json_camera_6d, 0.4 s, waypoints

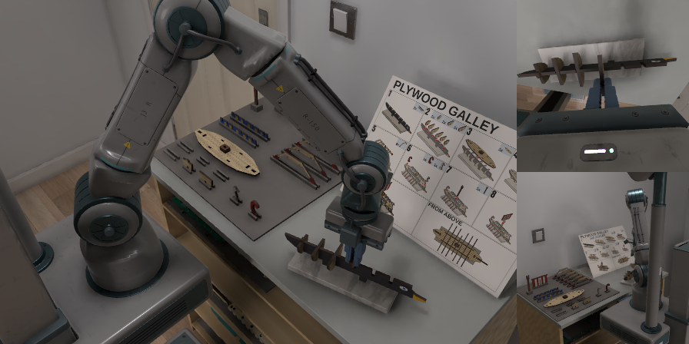R 182 162 946, 4 76 65, 85 32 -42, 5. Base. Camera 840, -5 -76 -65
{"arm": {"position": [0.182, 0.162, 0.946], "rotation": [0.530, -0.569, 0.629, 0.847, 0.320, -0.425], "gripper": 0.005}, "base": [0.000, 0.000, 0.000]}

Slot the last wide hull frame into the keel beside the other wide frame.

{"arm": {"position": [0.182, 0.169, 0.952], "rotation": [0.532, -0.580, 0.617, 0.845, 0.319, -0.429], "gripper": 0.000}, "base": [0.000, 0.000, 0.000]}
